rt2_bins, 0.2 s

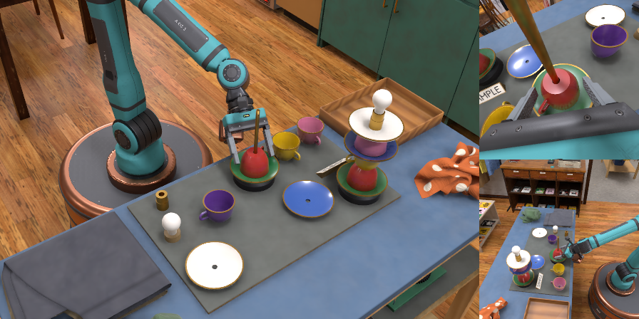R 622 134 79, 75 -13 -65, -17 -99 1, 88. Camera 1503 -449 1022, -63 39 -67, 50 87 3

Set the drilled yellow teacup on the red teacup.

0 115 141 144 133 133 116 23
